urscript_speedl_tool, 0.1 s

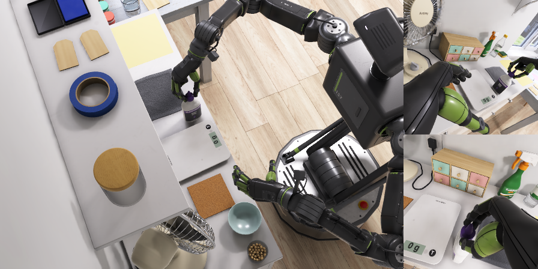R -100 1420 824, 13 91 -40, -93 -2 -36, 22, tips 17 26 124, 24 63 125, 6 63 125, -10 43 56, -22 42 51. L 101 1352 537, -16 49 85, 98 0 18, 95, tips 15 8 124, 21 -101 125, 4 -102 125, -12 -101 122, -28 -101 104. Camera 1568, -4 90 43, 100 4 0

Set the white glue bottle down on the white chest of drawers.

speedl(in_tool([-0.003, 0.003, -0.004, 0.00, 0.00, 0.00]), a=5) # right
rq_move(235) # right
set_thumb([0.000, -0.040, 0.010]) # right
set_index([0.002, 0.018, 0.009]) # right
set_middle([-0.006, 0.016, 0.014]) # right
set_ring([0.000, 0.000, 0.000]) # right
set_little([0.000, 0.000, 0.000]) # right
speedl(in_tool([0.000, 0.000, 0.000, 0.00, 0.00, 0.00]), a=5) # left
rq_move(4) # left
set_thumb([0.000, 0.000, 0.000]) # left
set_index([0.000, 0.000, 0.000]) # left
set_middle([0.000, 0.000, 0.000]) # left
set_ring([0.000, 0.000, 0.000]) # left
set_little([0.000, 0.000, 0.000]) # left
